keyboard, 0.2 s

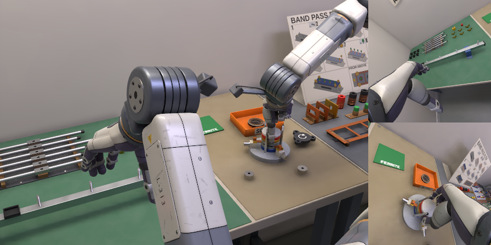R 232 600 976, 8 100 -1, 14 0 99, 33, tips 15 13 124, 15 77 125, 7 45 63, -10 43 56, -22 42 51. L -91 424 545, 0 100 0, 72 0 -70, 96, tips 15 12 123, 21 -106 124, 4 -106 125, -13 -107 122, -28 -104 102. Base. Camera 665, 0 50 86, 100 1 0

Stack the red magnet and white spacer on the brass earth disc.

R> z7 thumb 0 -3 0 index 0 5 0 middle 0 0 4 ring 1 -3 3 little 0 -1 2
